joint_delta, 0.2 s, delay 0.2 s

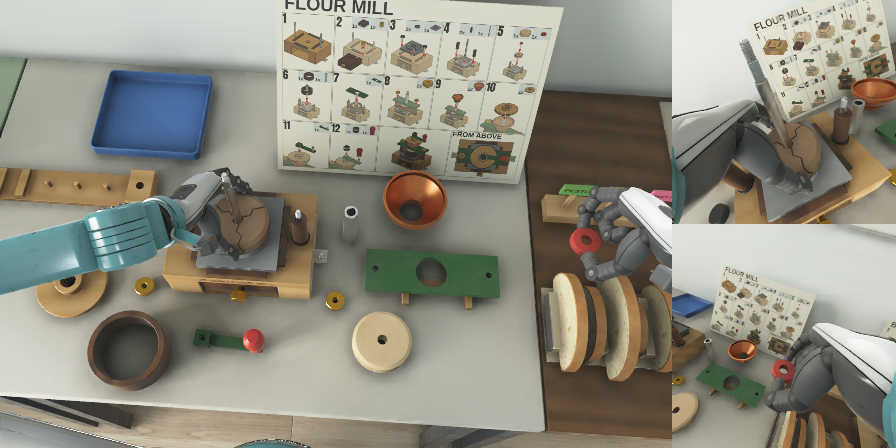R joints 60 99 -65 109 114 -40 10, 409 -414 259, -1 47 -88, 100 -1 -1, 18, tips 17 23 107, 17 68 108, 7 45 65. L joints 55 33 -75 110 26 -63 87, 472 28 118, 0 -42 -91, -100 0 0, 88, tips 15 4 124, 24 -97 125, 6 -100 125. Torso joints 407. Base. Camera 111 -128 918, 42 1 -91, 6 -100 2

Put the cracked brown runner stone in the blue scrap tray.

R500500500500500500500497t499501499i501496499m500500500 L499500500499499501500482t500485502i499507501m500511500 B500500500
